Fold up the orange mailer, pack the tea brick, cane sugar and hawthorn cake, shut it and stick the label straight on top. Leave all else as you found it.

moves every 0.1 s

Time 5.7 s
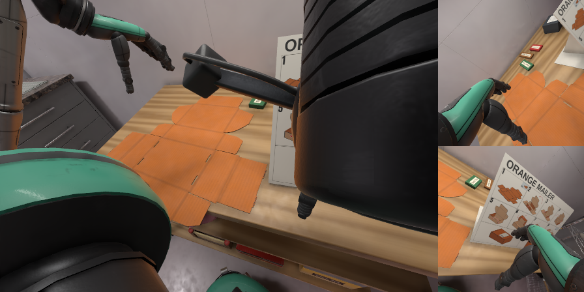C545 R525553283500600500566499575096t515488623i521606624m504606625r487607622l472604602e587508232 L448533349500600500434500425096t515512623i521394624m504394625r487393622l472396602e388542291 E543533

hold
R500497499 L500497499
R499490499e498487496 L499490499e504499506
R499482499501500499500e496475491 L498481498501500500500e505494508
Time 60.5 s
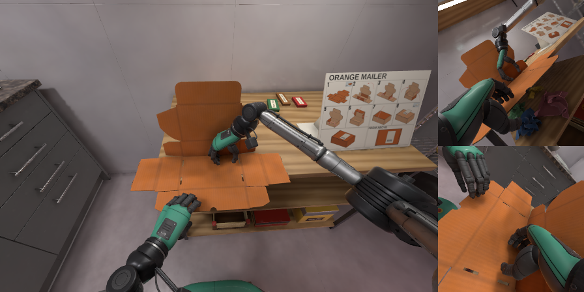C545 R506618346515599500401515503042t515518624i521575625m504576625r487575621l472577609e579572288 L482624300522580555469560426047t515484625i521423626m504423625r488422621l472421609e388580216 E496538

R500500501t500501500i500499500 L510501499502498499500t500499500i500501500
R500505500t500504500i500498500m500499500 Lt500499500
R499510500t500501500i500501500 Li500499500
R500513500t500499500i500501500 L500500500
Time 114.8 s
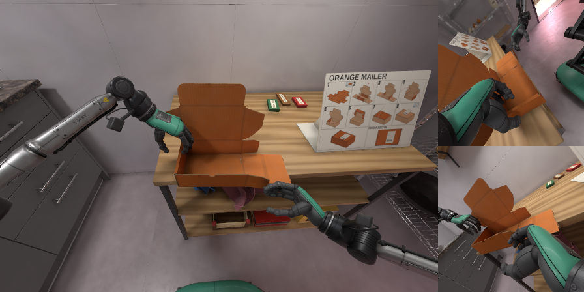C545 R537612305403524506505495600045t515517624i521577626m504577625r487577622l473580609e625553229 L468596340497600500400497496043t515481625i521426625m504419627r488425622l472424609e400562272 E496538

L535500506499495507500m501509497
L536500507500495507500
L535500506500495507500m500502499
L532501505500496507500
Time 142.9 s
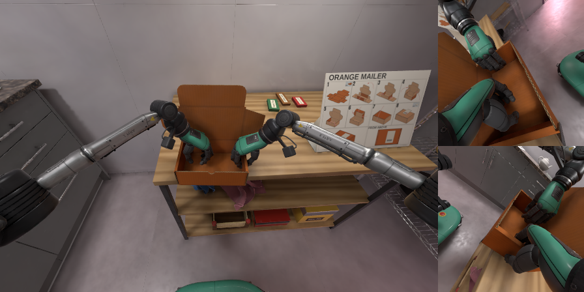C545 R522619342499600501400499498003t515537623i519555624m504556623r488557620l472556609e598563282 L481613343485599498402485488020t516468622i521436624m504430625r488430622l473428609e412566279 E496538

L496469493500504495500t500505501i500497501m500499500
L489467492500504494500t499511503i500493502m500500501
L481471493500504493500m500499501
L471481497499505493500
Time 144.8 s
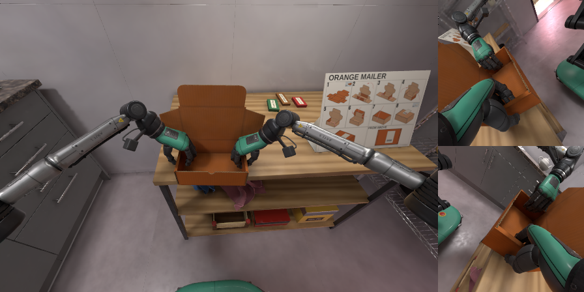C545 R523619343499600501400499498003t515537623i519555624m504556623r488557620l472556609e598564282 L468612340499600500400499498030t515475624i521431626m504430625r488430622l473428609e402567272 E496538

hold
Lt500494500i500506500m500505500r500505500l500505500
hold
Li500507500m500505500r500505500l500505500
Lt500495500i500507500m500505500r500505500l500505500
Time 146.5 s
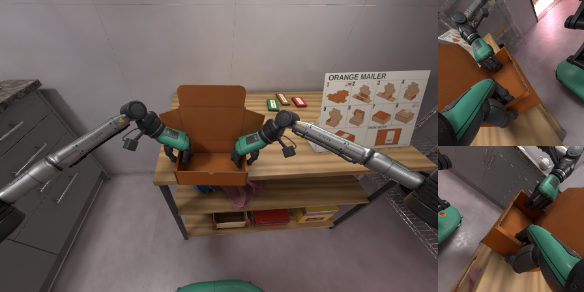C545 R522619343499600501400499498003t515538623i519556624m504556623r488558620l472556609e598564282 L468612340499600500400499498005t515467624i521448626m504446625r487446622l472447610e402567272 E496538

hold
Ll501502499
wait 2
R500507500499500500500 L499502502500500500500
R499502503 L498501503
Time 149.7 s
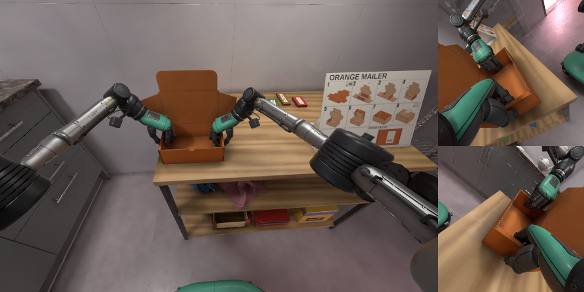C546 R503619369499600500401499490008t515535624i521558625m504558624r488559620l473558609e559558299 L449612361500600499400500491005t515467625i521448626m504447625r488447622l473447610e412560282 E496538

Rt500499499i500503500m500503500r500504500l500504500
R500500500500499501500t500490500i500510500m500509501r500509501l500508500
Rt500488500m500509501r500508501l500509500
R500500500500500500500t500490501i500507501r500507501l500509500
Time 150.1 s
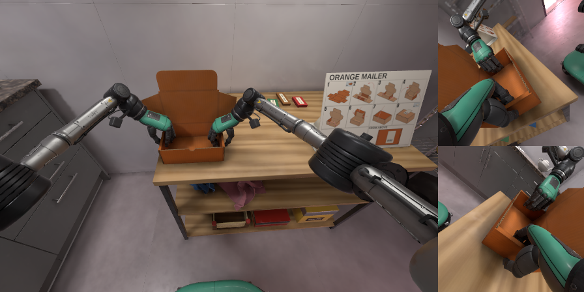C546 R503619369498600500401498489023t515528623i521566625m504566624r488566621l473565609e558558299 L450612361500600499400500491005t515467625i521448626m504446625r488447622l473447610e412560282 E496538

Rt500496501i500503501m500503501l500507500
R501497499t500500501
R501484500m500501501
R501470501499501499500
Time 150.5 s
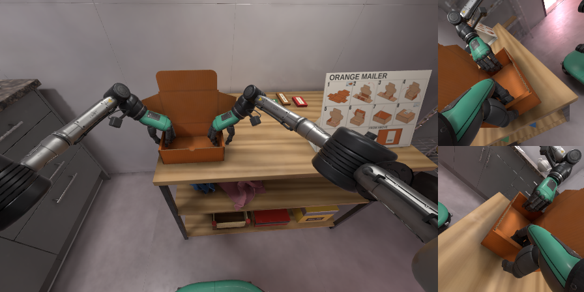C546 R503617369499600500401499489030t515524624i521569626m504569625r488569621l473572609e560557299 L449612361500600499400500491005t515467625i521448626m504446625r488447622l473447610e412560282 E496538

R500463501 Li499513495m500501500l500501499
R501464501500501499500
R502472500
R504480500
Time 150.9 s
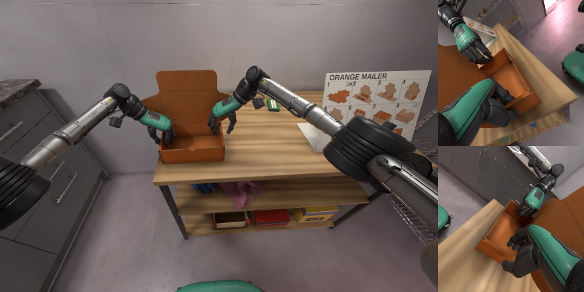C546 R504602369500600500400500491030t515524624i521569626m504569626r488569621l473572609e564552301 L449612362500600499400500491005t515467625i523448626m504446626r488447622l472447609e412560282 E496538

R509490500
R514498501
R511507501
R504511500
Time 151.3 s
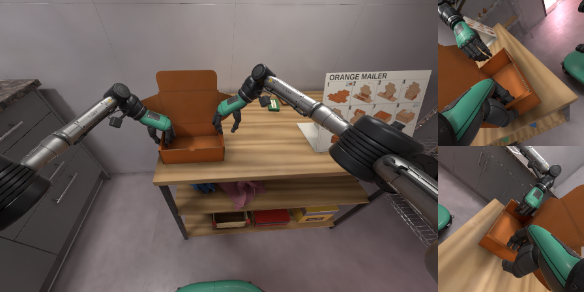C546 R508602370500600500400500491030t515524624i521569626m504569626r488569621l473572609e566552300 L449612361500600499400500491005t515467625i523448626m504446626r488447622l472447609e411560282 E496538

R500512500
R500513500
R501517500m500502501
R502520500499501499500i500501500 Li497514494r500503498l501500500
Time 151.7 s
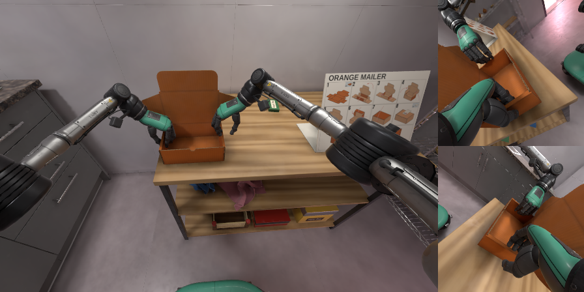C545 R507604371498600501400498491028t515524624i521569626m504565621r488569621l473572609e565553301 L450612362500600499400500491005t515467625i523448626m504446626r488447622l472447609e412560283 E496538

R503519500m500505504
Rm500505505
Rm500507506
Rm500508507
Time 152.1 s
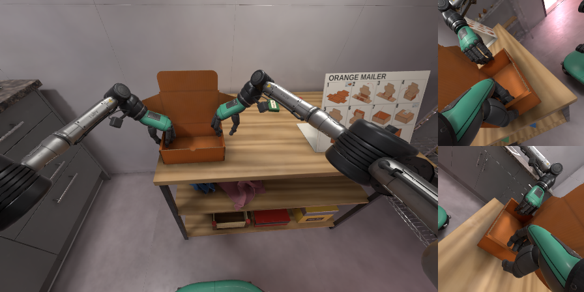C545 R506605371497600501400497491028t515524624i521570626m504564620r488569621l473572609e565554301 L450612362500600499400500491005t515467625i522448626m504446626r487447621l473446609e412560283 E496538

Rm500509507
Rm500510508
Rm500511508
R505517500m499512509
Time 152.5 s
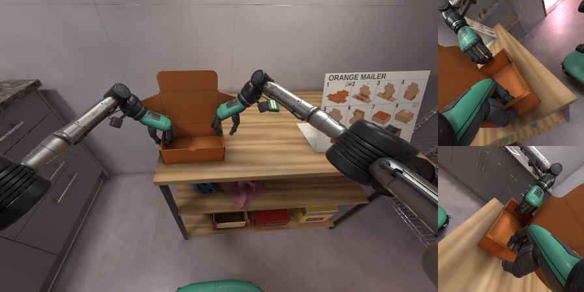C545 R506604371497600501400497491028t515524624i521570626m505564620r488569621l473572609e565554301 L450612362500600499400500491005t515467625i522448626m504446626r487447621l473446609e412560283 E496538

R506518500m499512509
R506519500m499512509
R506521500m499513509
Rm499513509
Rm499514509 Li498515494m500502499r501503499l499500500
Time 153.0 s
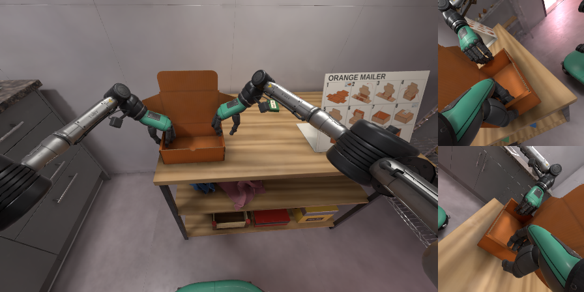C545 R507604371496600502400496491028t515524624i521570626m504565622r488569621l473572609e566554301 L450612362500600500400500491005t515467625i523448626m504446626r487446622l472446609e412560283 E496538

hold
Rm499515509
hold
Rm499516509 Li495516493l501501500
hold
R505514500t500495500i500505500m499523508r500506500l500506500 Lt500491497i498508497m500501499r500502499l500501500
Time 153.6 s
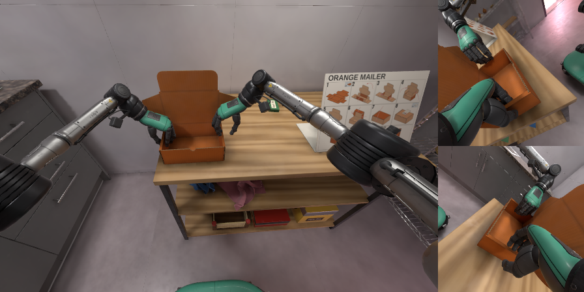C545 R507604371496600502400496491029t515524624i521570626m504565623r488569621l473572609e566554301 L450612362500600499400500491005t514467625i518448626m504446626r488446622l472446609e412560283 E496538

R505499500t500493500i500507500m499527507r500508500l500508500 Lt501500500i505501500m500501500r500501500l499500500
R503489500m499528505 Lt502501500i506499500m500499500r500499500l500499500
R500485500m499522501l500503500 Lt501501500i503498500m500498500r500498500l500497500
R506482494500502501500m501493497 L500491499t500501500i502497500m500497500r500497500l500496500
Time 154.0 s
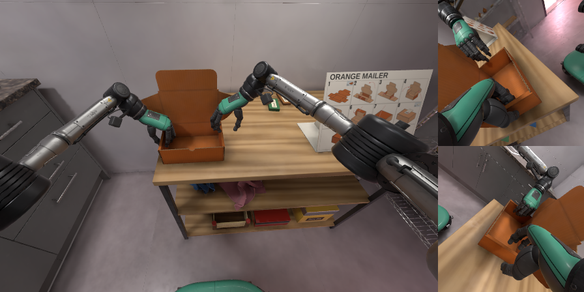C546 R508600369499600500400499492052t515518624i521576626m503594629r488577622l473579609e567551300 L449612361500600499400500491008t516469625i523446626m504445626r488446622l472446609e411560281 E496538

R518485484501507506500m501485497 L500477498t500502500i502497500m500496500r500496500l500496500
R528488478501510509500m501485497 L501466499t500506499i500488499m500491500r500491500l500489500
R531490475500511510500m500492498 L502464500t500511499i499484499m500487499r500486500l499486500
R530490475500511511500 L494470492501498498500t499514500i499483500m500484500r500482500l500486500
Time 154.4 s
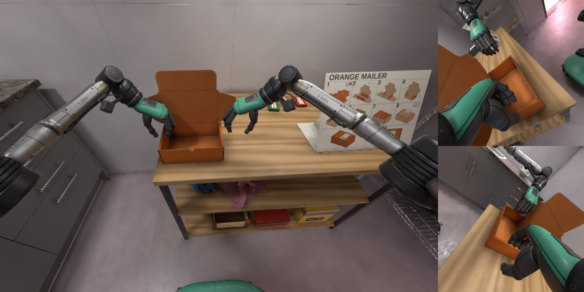C546 R519593361486599503401486506045t515517624i521577626m504578625r488577622l473580609e588556292 L449598361500600500400500491028t516477624i524433625m504434625r488434622l472433610e409556282 E496538

R529490475501511511500 L480479478502493493500t499517500i498482500m500483500r500481500l500483500
R527490475501511510500 L470486466502490489500t500517500i498483500m500483501l500481500
R527490475500511510500 L468487463502490488500t500517500i498483500m500482500r500485500l500483499
R528490475500511510500 L469487464503490488500t500510500r500488500l501490498
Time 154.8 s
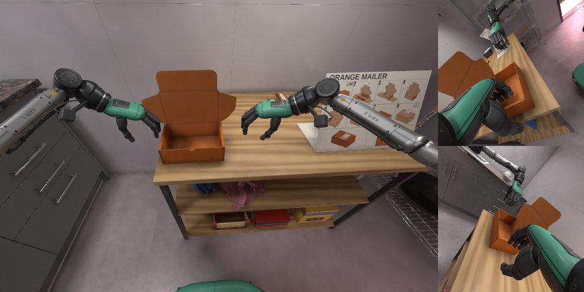C546 R529589352474596507406473520045t515517624i521577626m504577625r488577622l473580609e608557275 L439592350512599504403513479064t515494625i522415626m504415626r487417622l471412610e392559266 E496538

R530491476501511510500 L470488464503490487500t500503500l501495498
R523493481501508508500 L470488464502490487500l500497499
R510497491 L469488464502490488500e473487444
R501499498499501501500 L475491472501492491500l500499500
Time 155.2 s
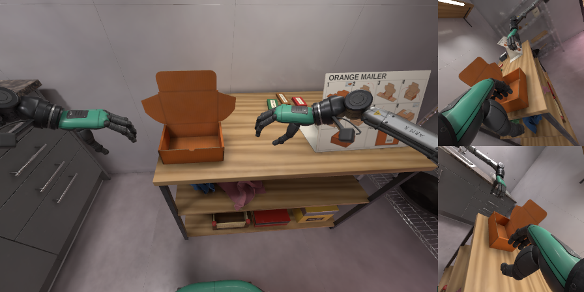C545 R538586345465593513412463530045t515517624i521577626m504577625r488577622l473580609e618553262 L425585334529595513412532464074t515498625i522409626m504408625r487408622l472407608e378556243 E496538

L488496487500496495500
hold
hold
hold
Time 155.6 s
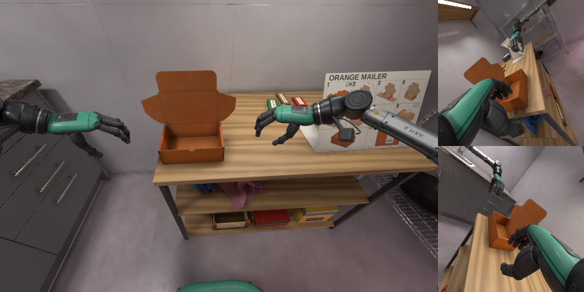C546 R538586345465593512413463531045t515517624i521577626m504577625r488577622l473580609e618553262 L424585332532594513414534462074t515498625i522409626m504408625r487408622l472407608e376553237 E496538

R500500500
hold
L499501499
hold
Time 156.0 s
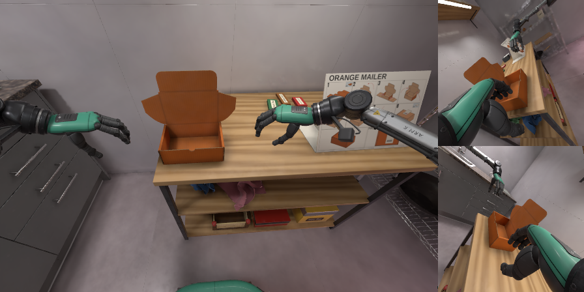C545 R538587345465593512412463531045t515517624i521577626m504577625r488577622l473580609e618553262 L424585332532594513414534462074t515498625i522409626m504408625r487408622l472407608e376553237 E496538

hold
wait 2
R497497500500500502500
R493493500501500506500
R488489501501501509500
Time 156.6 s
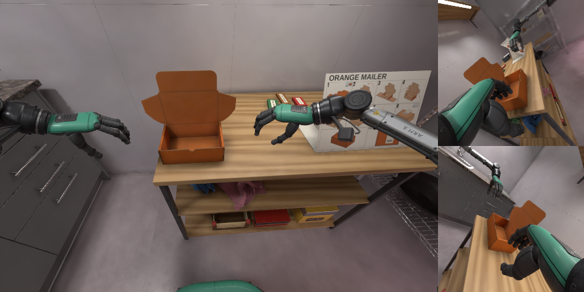C545 R536585345461591512414459531045t515517624i521577626m504577625r488577622l473580609e618554262 L424585332532594513414534462074t515498625i522409626m504408625r487408622l472407608e376553237 E496538

R484484502502502512500
R482479504502503516500
R481473505502505519500
R481469506501507521500e498508499
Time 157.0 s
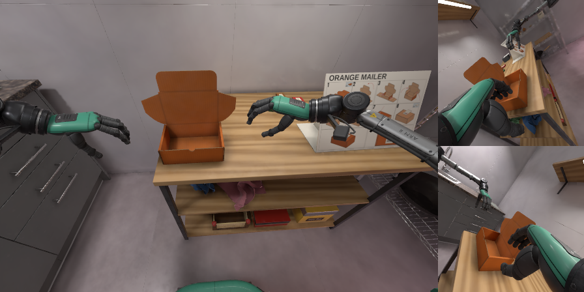C545 R528576347443580517427441533045t515517624i521577626m504577625r488577622l473580609e617557262 L424585332532594513414534462074t515498625i522409626m504408625r487408622l472407608e376553237 E496538

R484467509500508523500e498507499
R488465512498511525500e497509498 L500499500
R494465515496514526500e496512497
R500469518493516526500e496513496
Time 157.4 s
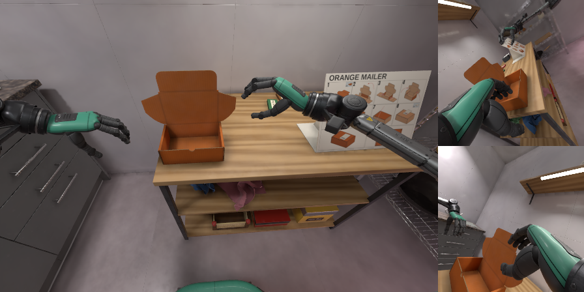C545 R522560352422556526458421544045t515517624i521577626m504577625r488577622l473580609e616560261 L424585332532594513414534462074t515498625i522409626m504408625r487408622l472407608e376553237 E496538

R507475520490518526500e496514496
R512483521486519524500e496515494
R517495522482519521500e495515493
R519505520479519518500e495514492
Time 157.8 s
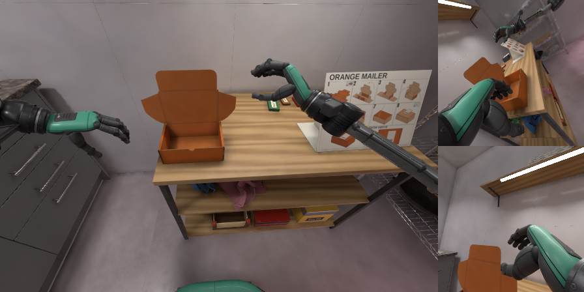C546 R525551360415536538496423563045t515517624i521577626m504577625r488577622l473580609e614565258 L424585331532594513414534462074t515498625i522409626m504408625r487408622l472407608e376553237 E496538

R521518516476518514500e496514491
R521528510474515509500e497513489
R521536502474512502500e499510488
R520539493475508494500e502506486
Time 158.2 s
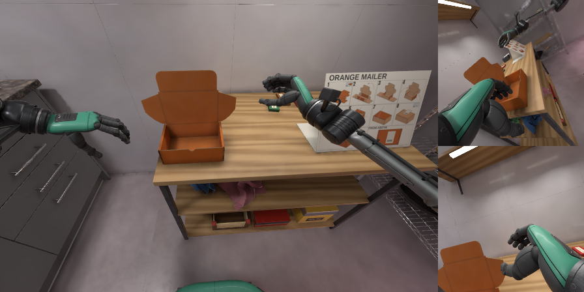C546 R536562366420539546527455585045t515517624i521577626m504577625r488577622l473580609e613570254 L424585332532594513414534462074t515498625i522409626m504408625r487408622l472407608e376553237 E496538

R519540484477502487500e504502485
R518534476481496482500e506497485
R517529472485491479500e508494486
R515522470489487479500e508492488
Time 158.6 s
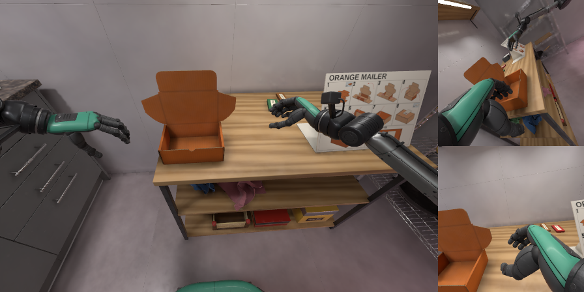C545 R543578358431565532519474595045t515517624i521577626m504577625r488577622l473580609e616570248 L424585332532594513414534462074t515498625i522409626m504408625r487408622l472407608e376553237 E496538

R512516470493484480500e508491489
R510511470495482482500e508490491
R509508471496482484500e507490493
R508504473497482486500e506491494
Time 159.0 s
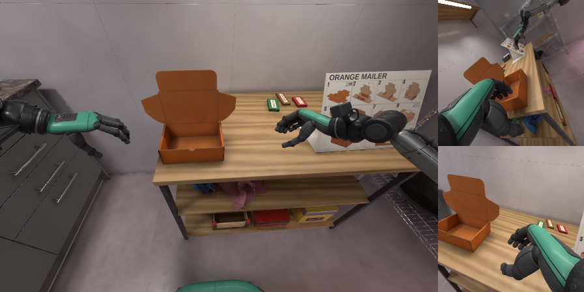C546 R550585342449586507487484598045t515517624i521577626m504577625r488577622l473580609e619566243 L424585331532594513414534462074t515498625i522409626m504408625r487408622l472407608e376553237 E496538

R507502476498483488500e505491495
R505501479499485491500e504492496
R503500482499487493500e503494497
R502500486499489495500
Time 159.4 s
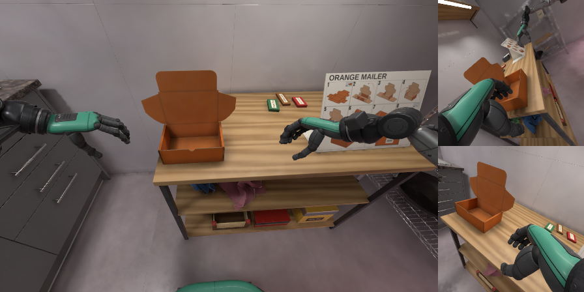C545 R552586333462592495463489592045t515517624i521577626m504577625r488577622l473580609e621564241 L424585332532594513414534462074t515498625i522409626m504408625r487408622l472407608e376553237 E496538

R502499490500492496500
R502500494500495497500
hold
hold
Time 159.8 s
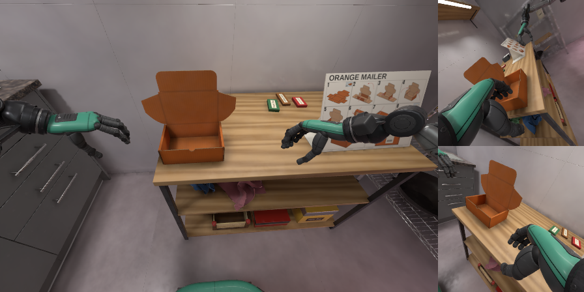C545 R553587330466594492455491589045t515517624i521577626m504577625r488577622l473580609e621562240 L424585332532594513414534462074t515498625i522409626m504408625r487408622l472407608e376553237 E496538

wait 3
R500499499
R500498498
hold
hold
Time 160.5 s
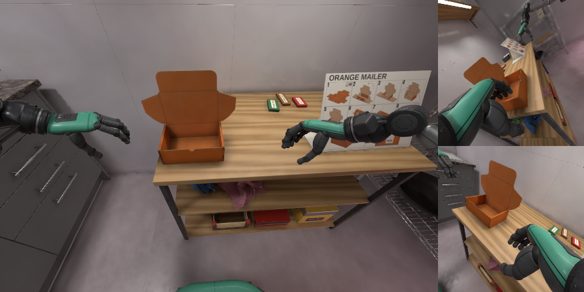C545 R553586329466594492456491589045t515517624i521577626m504577625r488577622l473580609e621562240 L424585332532594513414534462074t515498625i522409626m504408625r487408622l472407608e376553237 E496538

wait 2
L502498501502500499500
R500500500 L505495503504500497500
L509491505507500495500
L513487508510500493500
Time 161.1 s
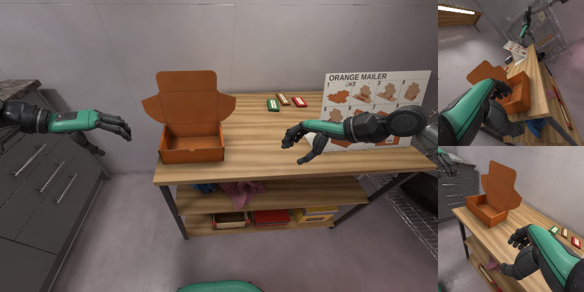C545 R553586329466594492456491589045t515517624i521577626m504577625r488577622l473580609e621562240 L426583333535592519415540465074t515498625i522409626m504408625r487408622l472407608e376554236 E496538

L515483511513499490500
L515478513516498488500
L514473514518496487500
L512469516519493486500e502509493
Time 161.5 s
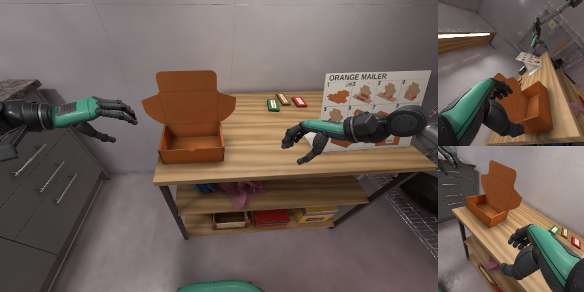C545 R553586329466594492456491589045t515517624i521577626m504577625r488577622l473580609e621562240 L432573339548578540425560473074t515498625i522409626m504408625r487408622l472407608e377558235 E496538

L507466517520489485500e502509491
L499463517521485485500e502511489
L490464517520482485500e503513487
L480467517517478485500e504514486
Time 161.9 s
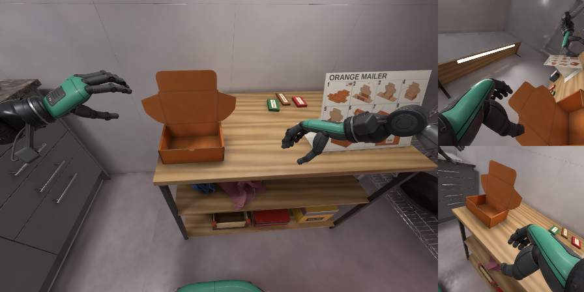C546 R553586329466594492456491589045t515517624i521577626m504577625r488577622l473580609e621562240 L432556348550551569445581480074t515497625i521409626m504408625r487408622l472407608e378562231 E496538

L470472515513473487500e505514484
L460482511508470490500e505514481
L451493506503468492500e506514478
L445506500496467494500
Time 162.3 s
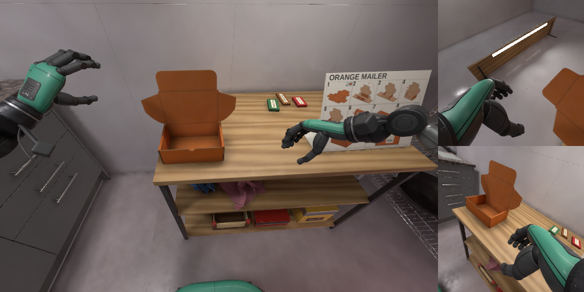C546 R553586329466594492456491589045t515517624i521577626m504577625r488577622l473580609e621562240 L413548353522535591469591472074t515497625i521409626m504408625r487408622l472407608e379567223 E496538

L444521493488468498500e506510474
L446533483481471500500e507508472
L453540474475476494500e509509472
L463533471477482475500e512514477
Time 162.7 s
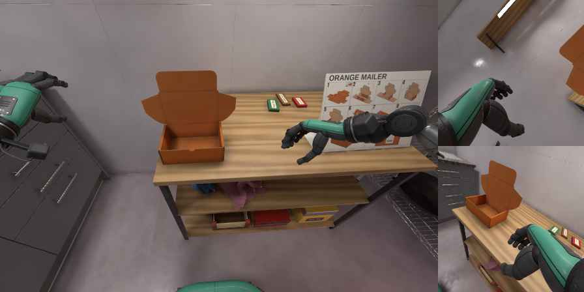C545 R553586329466594492456491589045t515517624i521577626m504577625r488577622l473580609e621562240 L389562346488558580492580440074t515497625i521409626m504408625r487408622l472407608e383571211 E496538

L473520473484486453500e517521485
L478513474489488445500e521525488
L476521464486491464500e522522485
L474531454480498493500e519515480
